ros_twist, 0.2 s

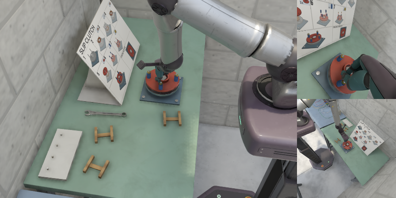R 423 -280 959, 1 -1 -100, 31 -95 1, 0, tips 27 56 116, 17 50 124, 7 45 63, -10 43 56, -22 42 51. Base. Camera 308 680 1875, 11 -68 -73, -99 -16 0

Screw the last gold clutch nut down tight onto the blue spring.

twist: {linear: {x: -0.001, y: 0.002, z: 0.001}, angular: {x: 0.00, y: 0.00, z: 0.00}}
gripper: {position: 0.000}
thumb: {thumb_x: 0.010, thumb_y: -0.002, thumb_z: -0.003}
index: {index_x: -0.002, index_y: 0.004, index_z: 0.007}
middle: {middle_x: 0.000, middle_y: 0.000, middle_z: 0.000}
ring: {ring_x: 0.000, ring_y: 0.000, ring_z: 0.000}
little: {little_x: 0.000, little_y: 0.000, little_z: 0.000}
cmd_vel: {linear: {x: 0.000, y: 0.000}, angular: {z: 0.00}}
